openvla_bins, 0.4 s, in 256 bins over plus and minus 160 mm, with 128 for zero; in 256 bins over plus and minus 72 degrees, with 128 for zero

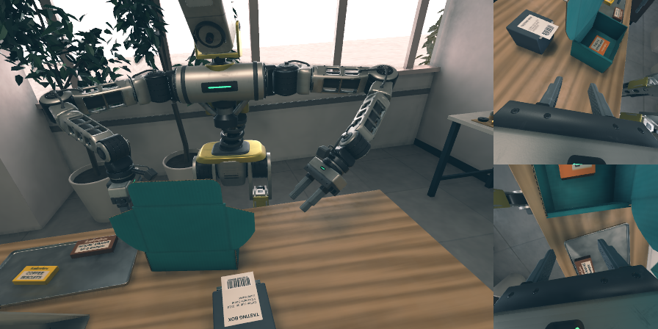R -329 141 741, 7 88 47, 8 47 -88, 80. L 145 100 688, -68 72 11, -33 -44 84, 50. Base. Camera 584, -6 -88 -48

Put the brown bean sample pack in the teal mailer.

44 142 129 128 122 125 186 128 128 128 128 128 128 116 128 128 128
